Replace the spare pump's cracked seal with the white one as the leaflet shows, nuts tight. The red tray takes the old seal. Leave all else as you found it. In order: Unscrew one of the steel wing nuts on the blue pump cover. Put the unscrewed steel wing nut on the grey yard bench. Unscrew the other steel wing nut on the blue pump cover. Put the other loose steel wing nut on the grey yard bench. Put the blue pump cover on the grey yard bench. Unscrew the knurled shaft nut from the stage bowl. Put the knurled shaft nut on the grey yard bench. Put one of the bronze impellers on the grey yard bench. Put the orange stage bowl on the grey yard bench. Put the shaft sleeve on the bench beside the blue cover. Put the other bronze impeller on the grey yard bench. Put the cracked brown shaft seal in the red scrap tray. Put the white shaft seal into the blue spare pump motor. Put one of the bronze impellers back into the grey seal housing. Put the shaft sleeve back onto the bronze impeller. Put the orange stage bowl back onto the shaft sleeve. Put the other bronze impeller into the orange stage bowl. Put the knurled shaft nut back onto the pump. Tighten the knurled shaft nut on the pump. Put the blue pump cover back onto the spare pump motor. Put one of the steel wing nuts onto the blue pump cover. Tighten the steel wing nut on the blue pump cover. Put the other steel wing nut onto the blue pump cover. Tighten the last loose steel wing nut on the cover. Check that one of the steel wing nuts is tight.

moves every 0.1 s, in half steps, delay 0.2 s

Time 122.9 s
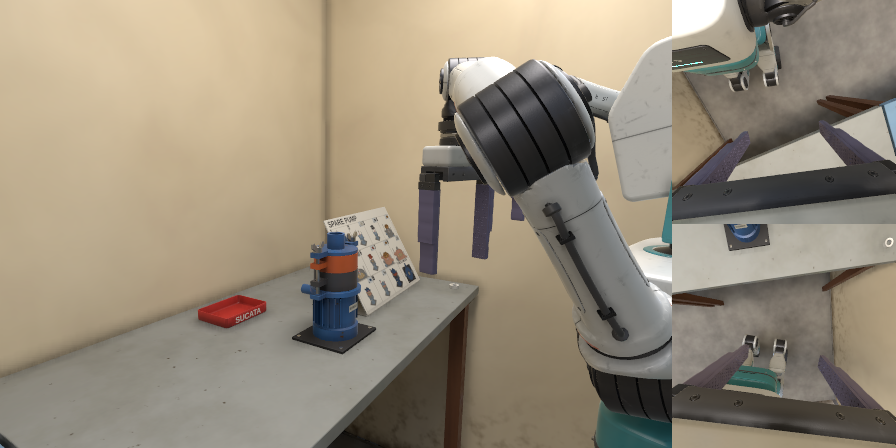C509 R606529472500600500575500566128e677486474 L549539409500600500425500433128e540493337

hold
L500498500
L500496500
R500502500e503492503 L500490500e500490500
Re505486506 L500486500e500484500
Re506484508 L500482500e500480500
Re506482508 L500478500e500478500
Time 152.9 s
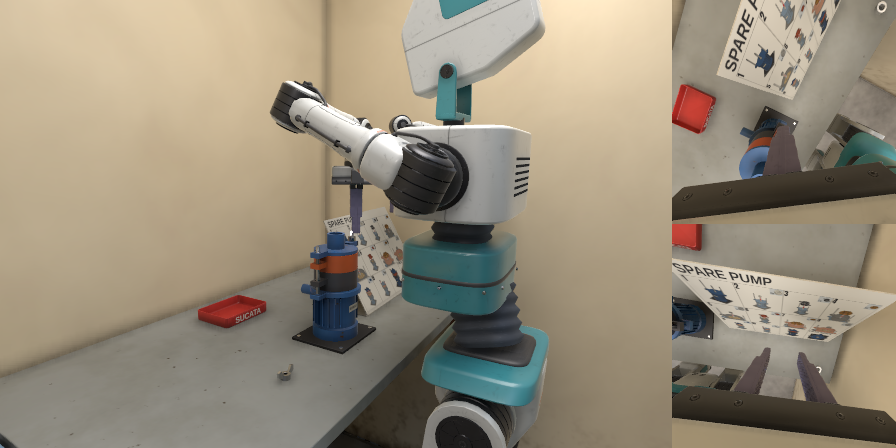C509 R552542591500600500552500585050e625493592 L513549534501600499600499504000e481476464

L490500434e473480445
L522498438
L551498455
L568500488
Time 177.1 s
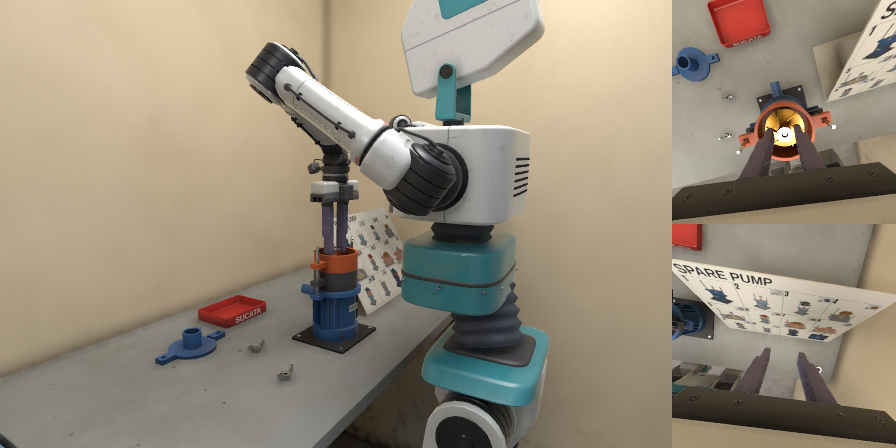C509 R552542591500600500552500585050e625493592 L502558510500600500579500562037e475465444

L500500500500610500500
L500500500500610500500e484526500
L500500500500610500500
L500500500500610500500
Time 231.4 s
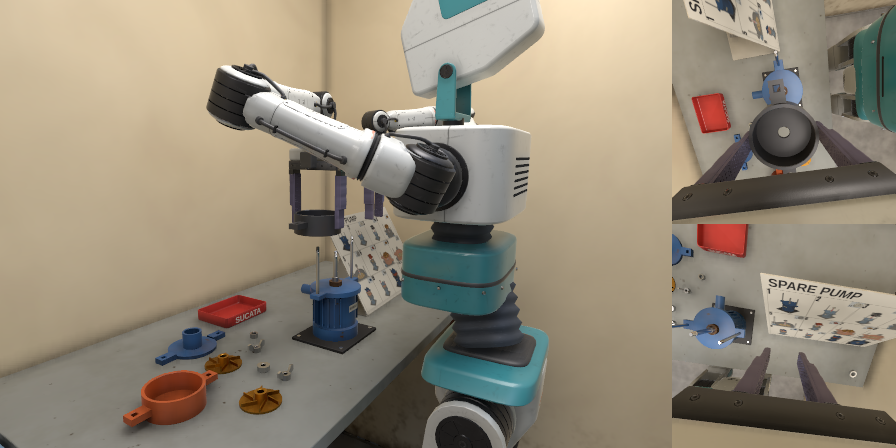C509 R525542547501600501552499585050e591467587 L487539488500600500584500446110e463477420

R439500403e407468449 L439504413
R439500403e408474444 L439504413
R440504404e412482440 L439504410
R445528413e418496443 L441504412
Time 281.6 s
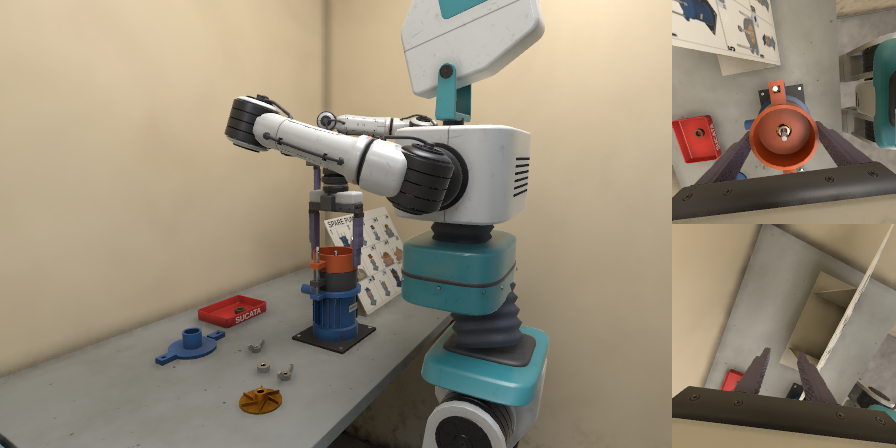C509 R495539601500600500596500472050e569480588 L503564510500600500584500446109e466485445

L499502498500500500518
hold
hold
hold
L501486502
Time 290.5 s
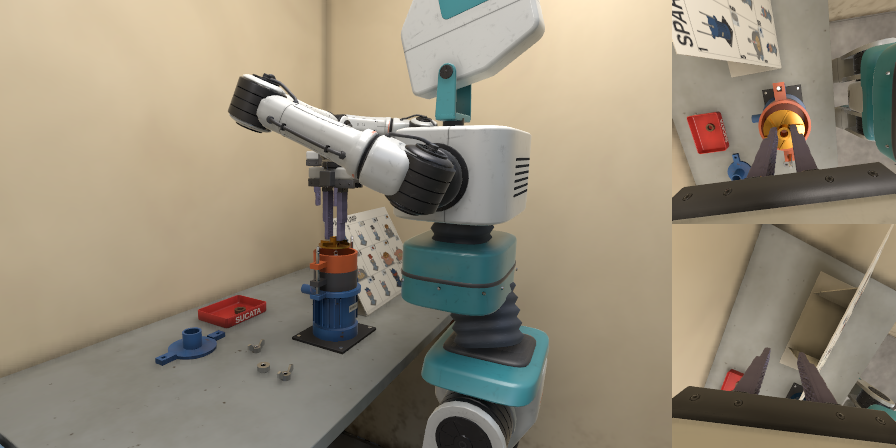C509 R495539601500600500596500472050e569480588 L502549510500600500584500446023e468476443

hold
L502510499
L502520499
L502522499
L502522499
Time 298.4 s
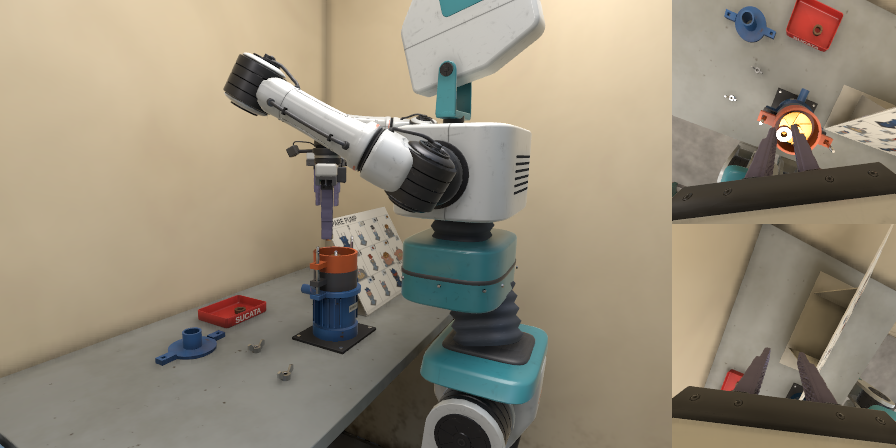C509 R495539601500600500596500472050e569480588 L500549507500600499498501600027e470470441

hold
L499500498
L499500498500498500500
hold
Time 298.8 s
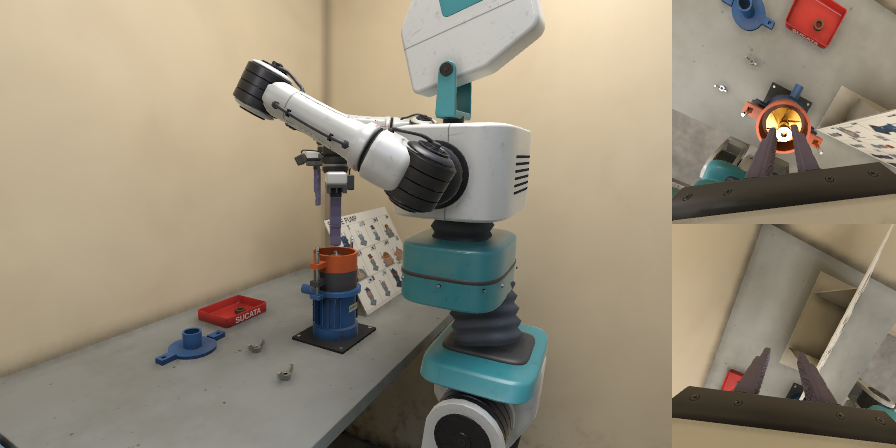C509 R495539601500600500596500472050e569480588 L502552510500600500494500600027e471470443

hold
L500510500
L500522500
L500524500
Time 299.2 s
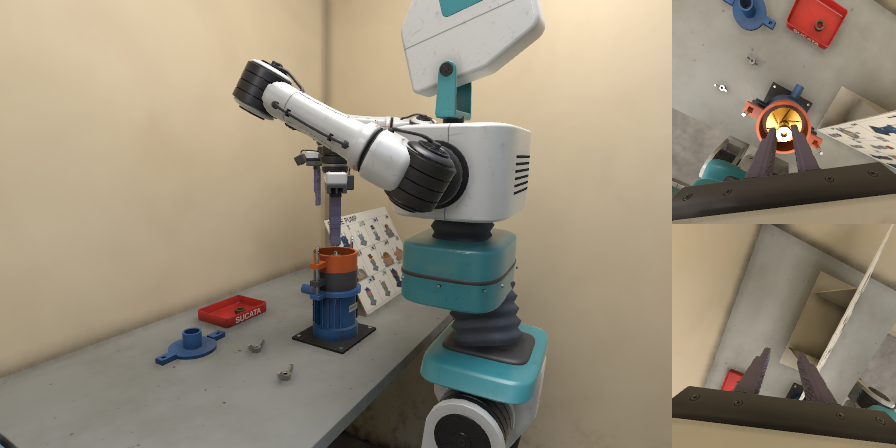C509 R495539601500600500596500472050e569480588 L502552510500600500493500600027e471470443

L500520500
L500512500
hold
L497502500
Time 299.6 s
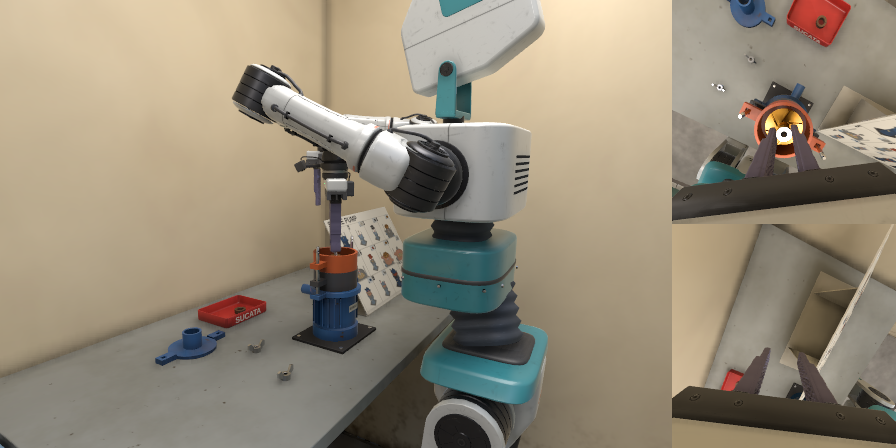C509 R495539601500600500596500472050e569480588 L502557510500600500493500600027e470472444

hold
L497502500501508502500
L497502500501546502500
L497502500500586500500
L497502500500606500500
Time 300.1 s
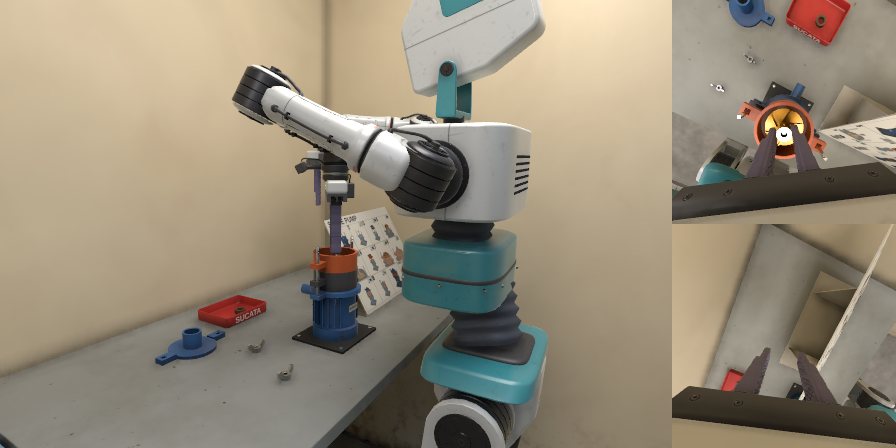C509 R495539601500600500596500472050e569480588 L502557510500600500500500600027e470473444

L497502500500610500500e490522500
L497502500500610500500
L497502500500610500500
L496502498500610500500
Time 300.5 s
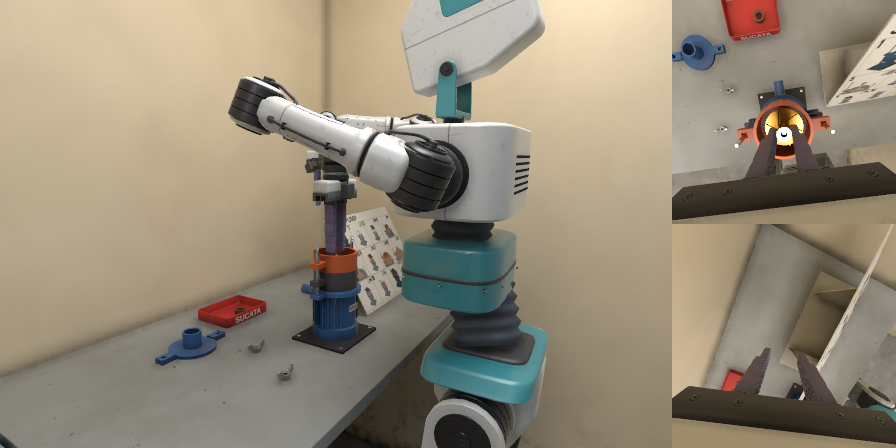C509 R495539601500600500596500472050e569480588 L503557510500600500570500571027e467478444

L496502498500610500500
L496502498500610500500
L496502498500610500500e494516499
L496502498500610500500
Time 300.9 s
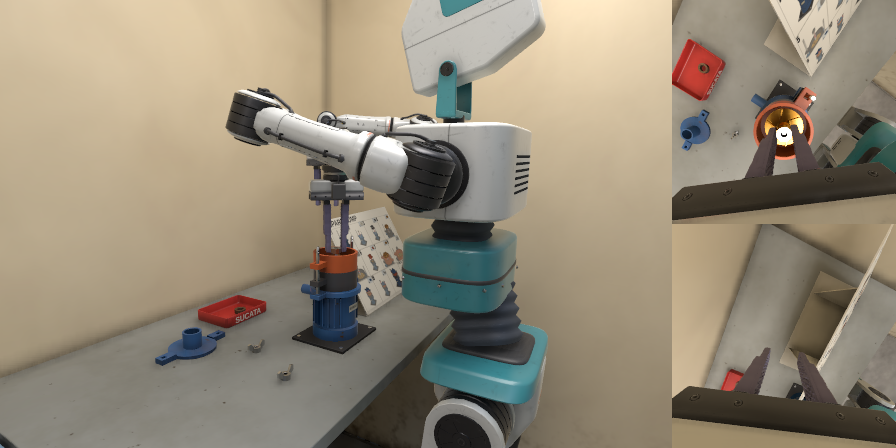C509 R495539601500600500596500472050e569480588 L503557510500600500599500486027e466484445

L494502499500610500500
L494502499500610500500
L493502498500610500500
L493502498500610500500
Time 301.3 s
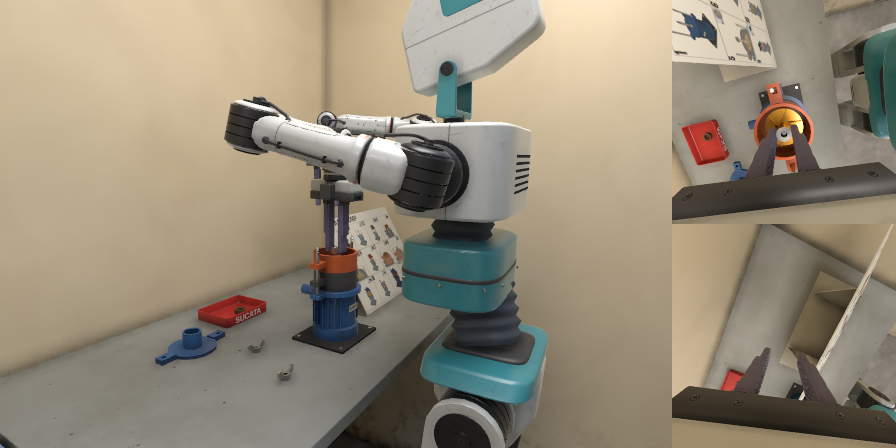C509 R495539601500600500596500472050e569480588 L503557510500600500565500424027e465488445

L494502499501610502500
L493502501501610502500e498510501
L493502501501610502500
L493502501501610502500
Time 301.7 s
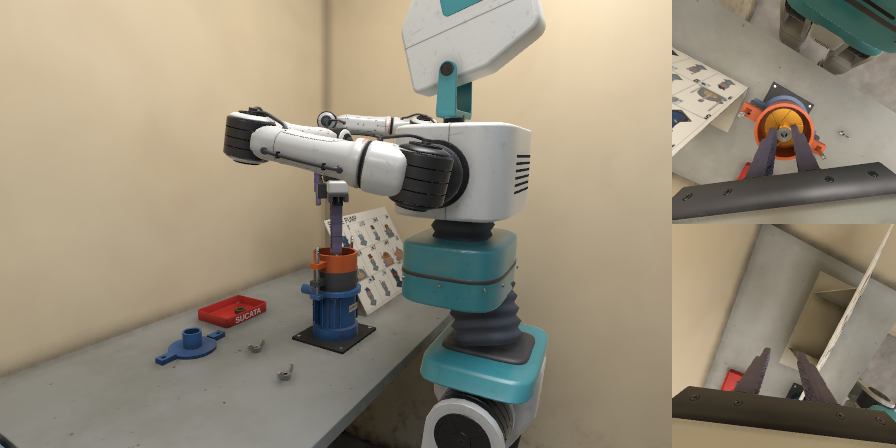C509 R495539601500600500596500472050e569480588 L503557510501600500489500401027e464491445

L493502501501610502500
L493502501501608502500
L494502502501610502500
L494502502501610502500
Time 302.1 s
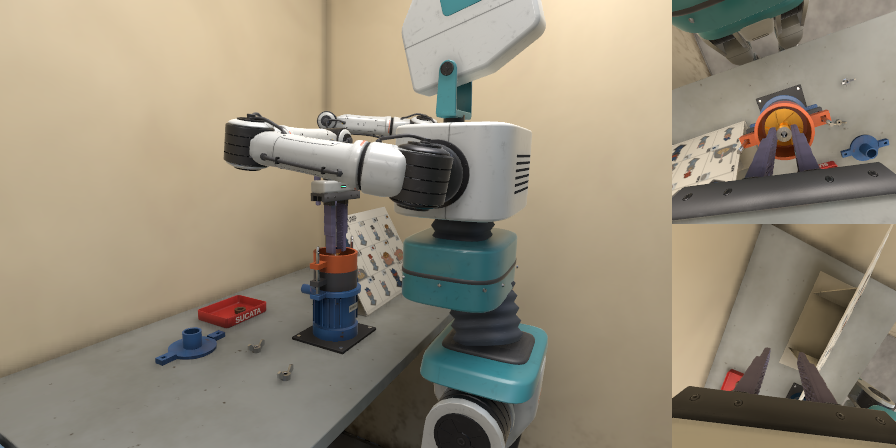C509 R495539601500600500596500472050e569480588 L503557510500600500419500441027e463494446

L494502502501602502510
L494502502501570502509
L494502502501536502500
hold
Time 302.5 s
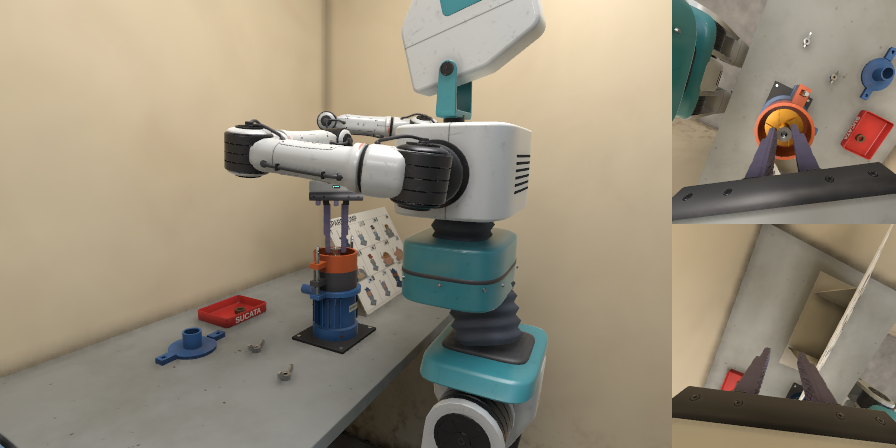C509 R495539601500600500596500472050e569480588 L503557510500600500401500513027e463497446

hold
hold
hold
L502500499500502500500
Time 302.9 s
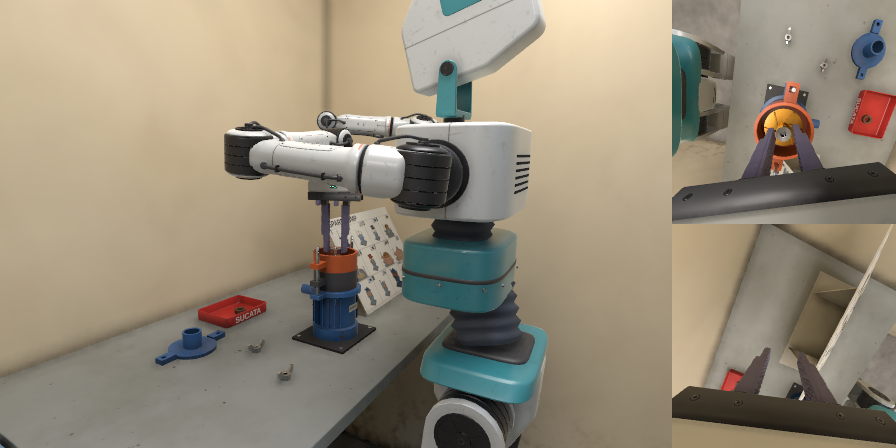C509 R495539601500600500596500472050e569480588 L502557510500600500402500522036e463497446

hold
hold
hold
L500500500500454500500e500488497
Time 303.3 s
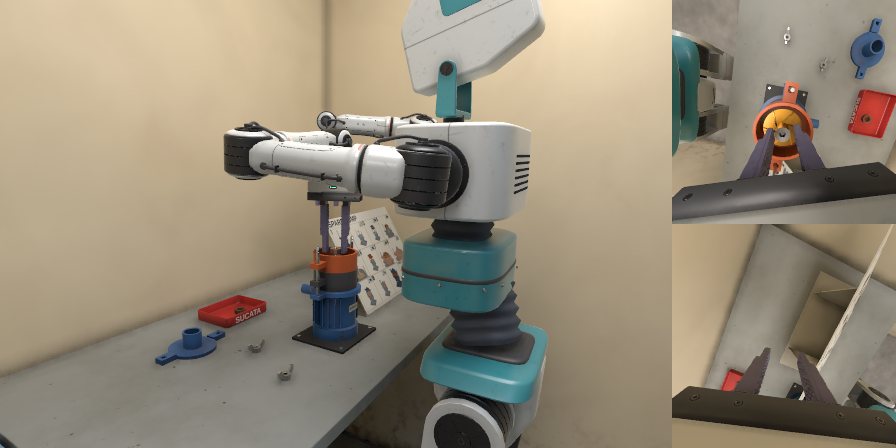C509 R495539601500600500596500472050e569480588 L502558510500600500403500523036e463497446

L500500500500406500500
L500500500500390500500
L500500500502390499500
L500500500502390499500
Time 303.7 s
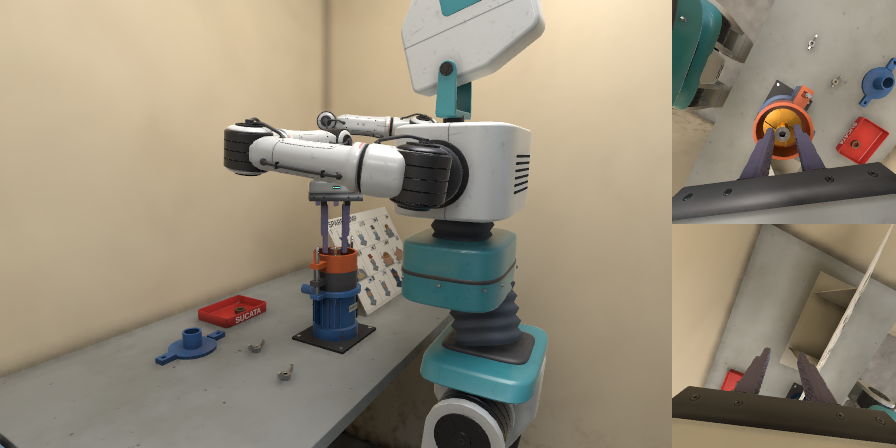C509 R495539601500600500596500472050e569480588 L502558510500600500405500468036e463495446

L500500500500390500500e502480496
L500498500500388500500
L500498500500388500500
L500500500500390500500
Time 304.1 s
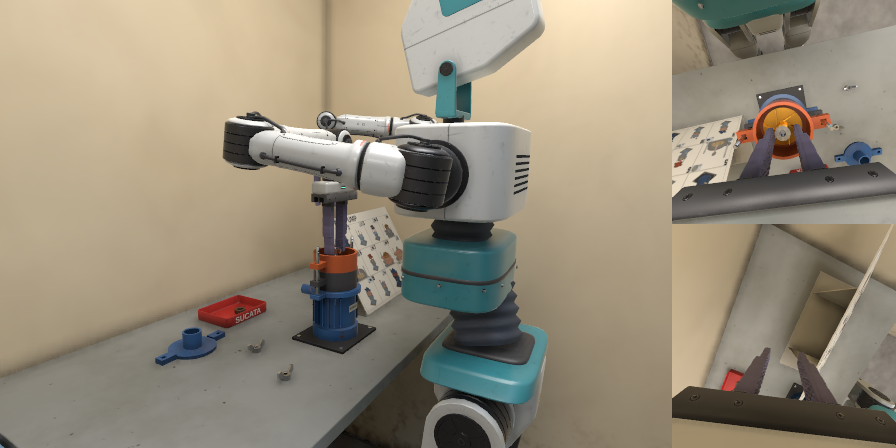C509 R495539601500600500596500472050e569480588 L502557510499600500460500408036e464491445

L500500500500390500500
L500500500502390499500
L500500500502390499500
L500500500500390500500e506480501
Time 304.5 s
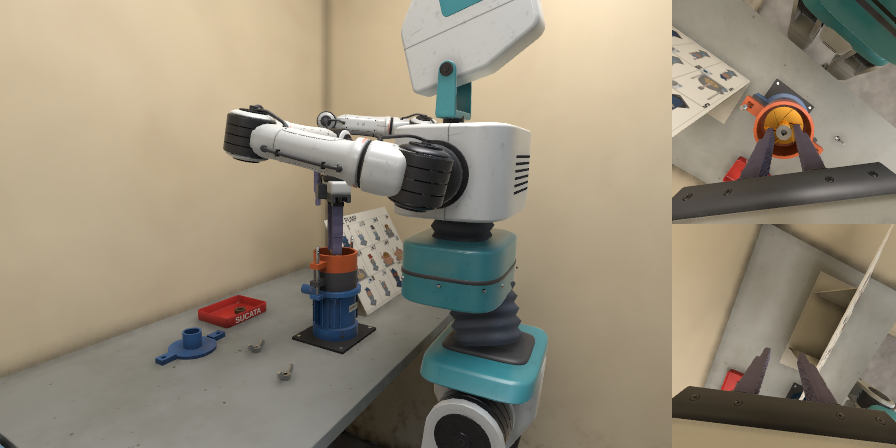C509 R495539601500600500596500472050e569480588 L502557510500600500551500414036e464489445

L501500502500390500500
L501500502500390500500
L500500500500390500500
L500500500500390500500e506474495
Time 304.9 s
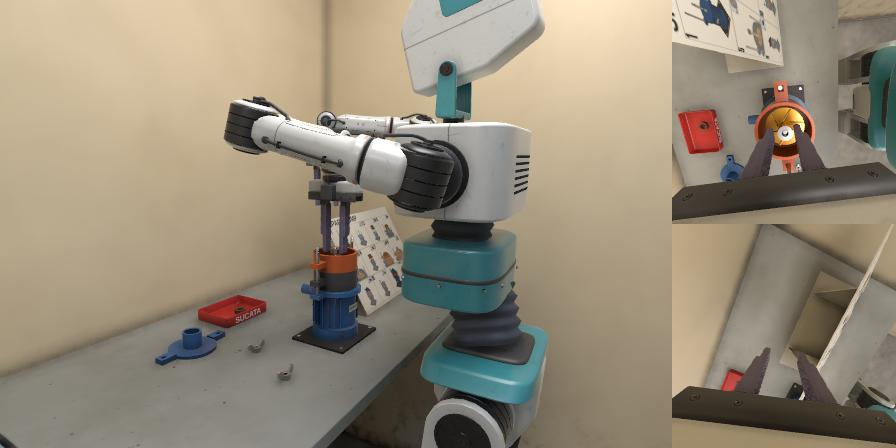C509 R495539601500600500596500472050e569480588 L502557510500600500595500470036e465485445

L500500500500390500500
L500500500500390500500
L500500500500388500500
L500500500500388500500
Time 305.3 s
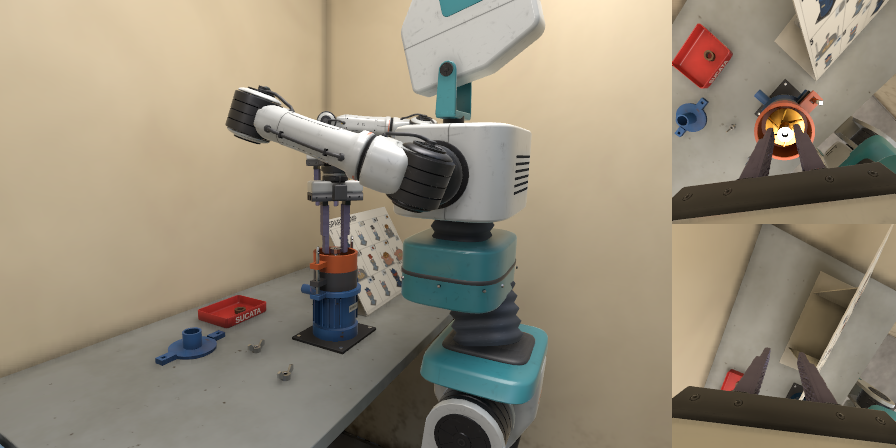C509 R495539601500600500596500472050e569480588 L502558510500600500581500559036e467480445

L500500500501398502500
L500500500500438500500
L500500500500478500500
hold
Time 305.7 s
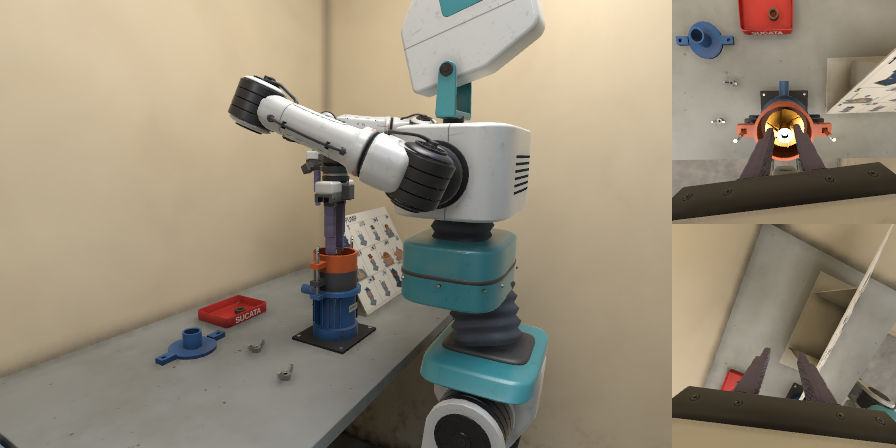C509 R495539601500600500596500472050e569480588 L502557510500600500533500594036e468476444

L500500500500500500464
hold
hold
hold
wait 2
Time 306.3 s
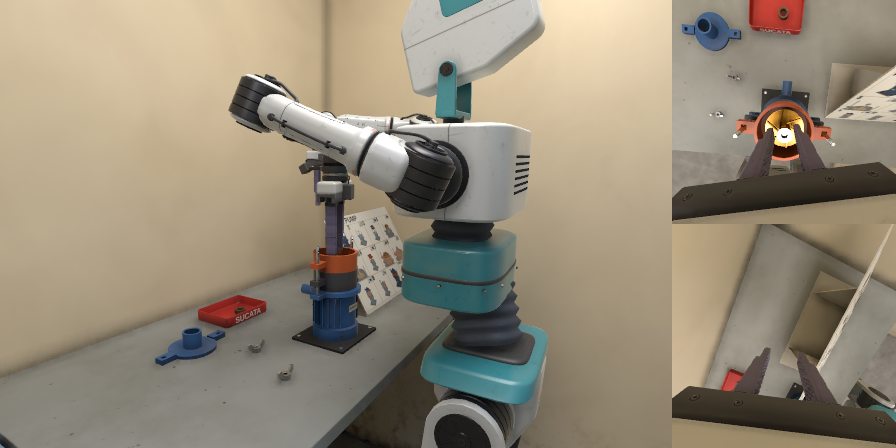C509 R495539601500600500596500472050e569480588 L502558510500600500533500595027e468476444

L499500498500508500500
L499500498500546500500
L499500498500588500500
L499500498500606500500e493518501
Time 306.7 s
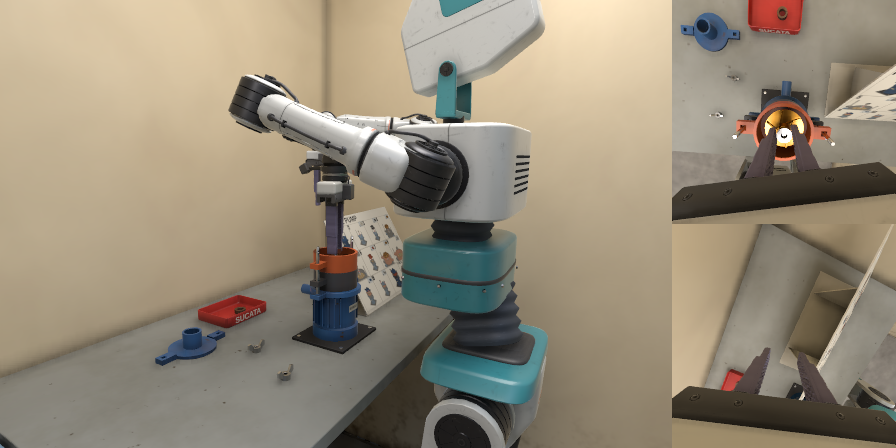C509 R495539601500600500596500472050e569480588 L502558510500600500546500589027e468477444

L500500497500610500500
L497500497500610500500
L497500497500610500500
L496500495500610500500
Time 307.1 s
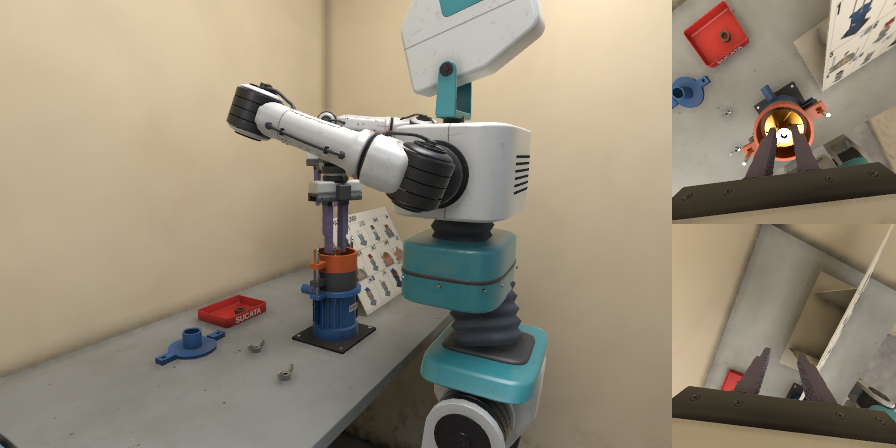C509 R495539601500600500596500472050e569480588 L503558510500600500596500528027e466482445

L496500495500610500500
L493500495498610501500
L493500495498610501500e496512498
L492500496498610501500e496510498
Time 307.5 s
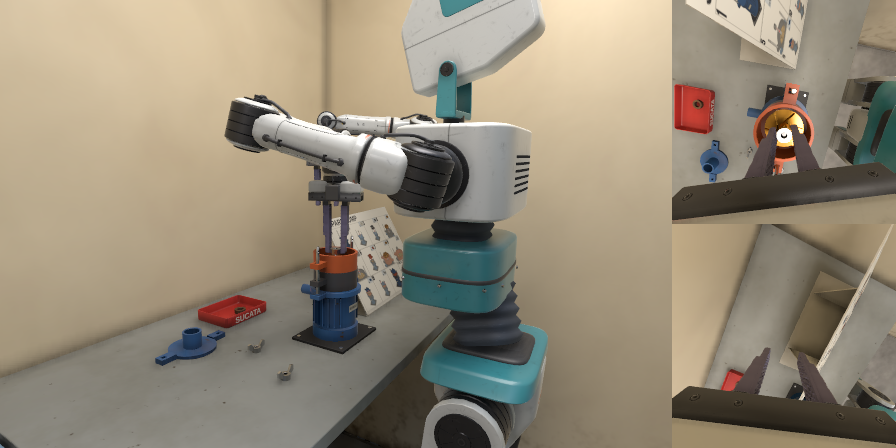C509 R495539601500600500596500472050e569480588 L503558510500600500586500448027e465487445

L492500496500610503500
L490500498500610503500
L490500498500610503500
L489500499501610502500
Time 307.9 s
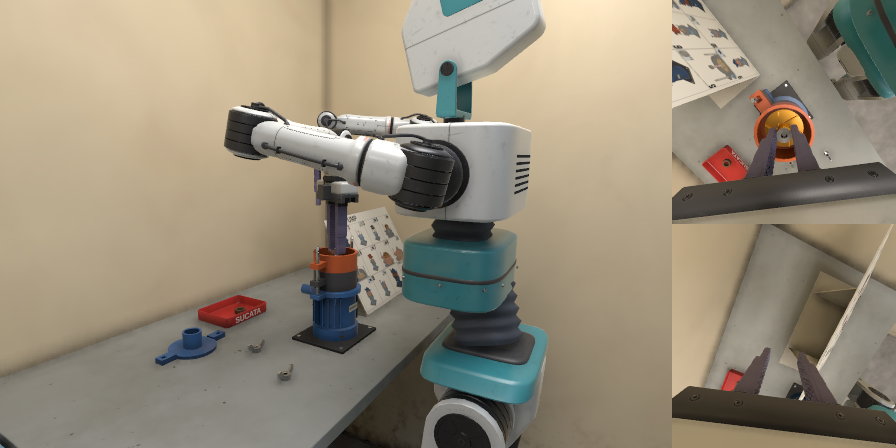C509 R495539601500600500596500472050e569480588 L503558510501600500520500402027e464490445

L490500500501608502500
L490500500501608502500
L491500502501610502500
L490500503503610503500e499506498
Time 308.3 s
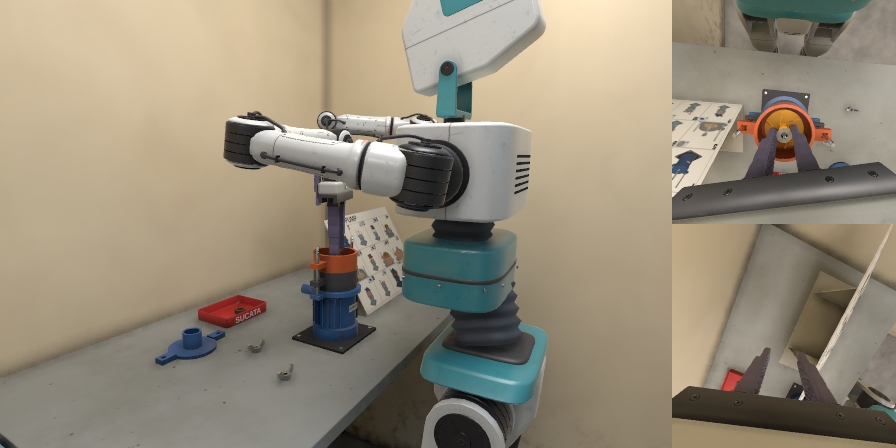C509 R495539601500600500596500472050e569480588 L503558509501600500450500413027e463494446

L491500505501610502500e499502498
L493500504501610502500
L494500505503602500510
L494500505503570500509
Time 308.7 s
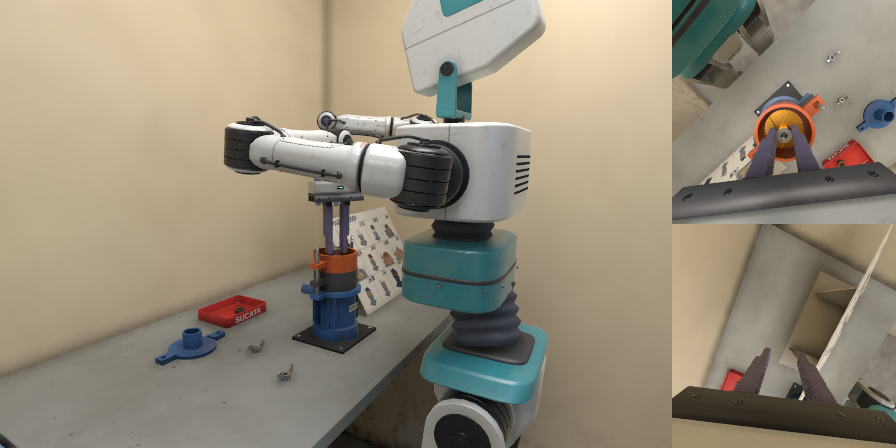C509 R495539600500600500596500472050e569480588 L503558509501600499402500478027e463495446

L494500505503534500500
L497500505501512502500
hold
hold
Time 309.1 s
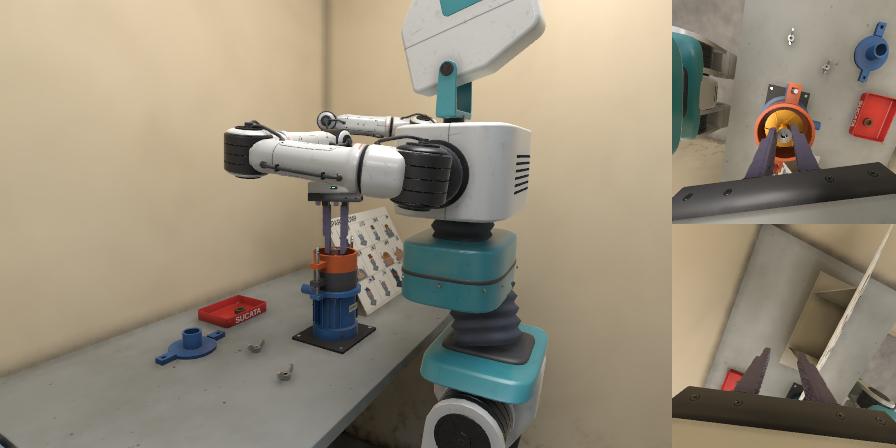C509 R495539601500600500596500472050e569480588 L502558510500600499402500522036e463497446

hold
hold
hold
L500500500502454499500
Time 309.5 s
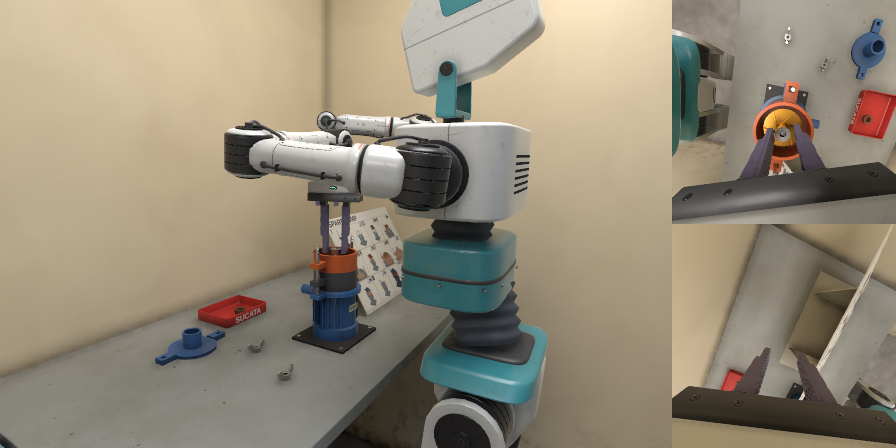C509 R495539601500600500596500472050e569480588 L502558510500600500402500522036e463497446

L500500500502408499500
L499500498500392500500
L500500500500390500500
L500500500500388500500e503484500
